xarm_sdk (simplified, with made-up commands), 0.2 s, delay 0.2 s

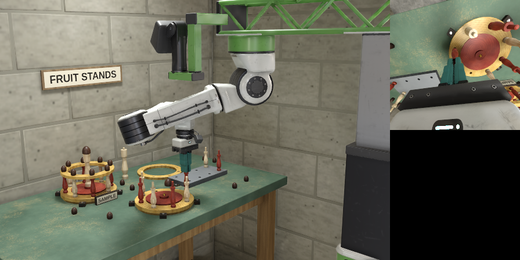R 667 -50 130, 0 0 -100, 0 100 0, 6. Base. Camera -462 1088 625, 67 -71 -21, -73 -69 -1
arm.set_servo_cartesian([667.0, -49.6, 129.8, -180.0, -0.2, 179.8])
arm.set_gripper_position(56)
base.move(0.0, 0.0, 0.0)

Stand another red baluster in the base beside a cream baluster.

arm.set_servo_cartesian([666.6, -49.6, 106.5, -179.9, -0.1, 179.8])
arm.set_gripper_position(1)
